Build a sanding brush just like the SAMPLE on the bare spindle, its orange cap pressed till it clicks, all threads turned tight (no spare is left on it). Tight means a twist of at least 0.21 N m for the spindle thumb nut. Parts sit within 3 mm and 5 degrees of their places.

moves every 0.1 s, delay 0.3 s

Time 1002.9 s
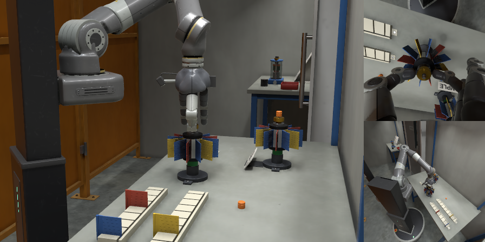C512 R507577581500600500506500600037t500468658i530611668m500529660r470612668e489470671

R500499499500446500500i500505496r500505496
R500500500500446500500i500503497r500503497e486466475
R500500501500446500500i500502498r500503497
R500499500500446500500i500502498r500505496
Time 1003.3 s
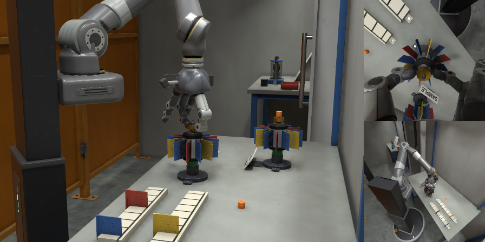C512 R506577581500600500446500584038t500468658i530622660m500529660r470619662e486461665

R500499499500447500500i500504496r500503497
R500500500500447500500r500503497
R500500500500447500500r500505496
R500499500500447500500r500503497
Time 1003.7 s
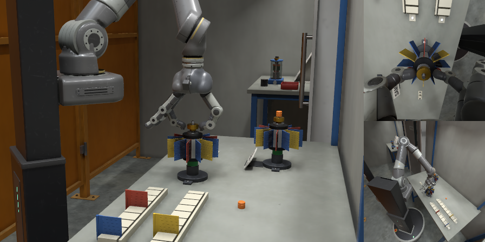C512 R506577581500600500401500515038t500468658i530622660m500529660r470620661e480447653

R500499499500447500500
R500500499500447500500r500505496
R500500500500447500500r500505496
R500500500500447500500
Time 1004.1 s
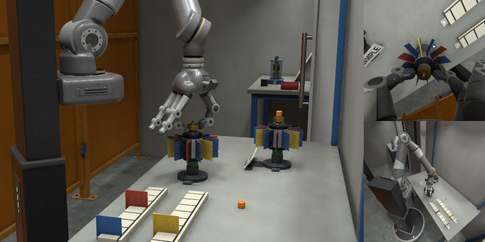C512 R506577581500600500422500437038t500468658i530622659m500529660r470619662e474436640

R500500500500447500500r500505496
R500499500501446500500
R500499500501447500500
R501500500500447500500
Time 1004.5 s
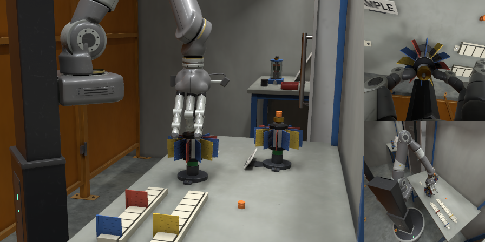C512 R506577581500600500495500400038t500468658i530622659m500529660r470622660e468430628

R501500501500447500500
R500500501500447500500
R500500500500447500500
R500500500500447500500
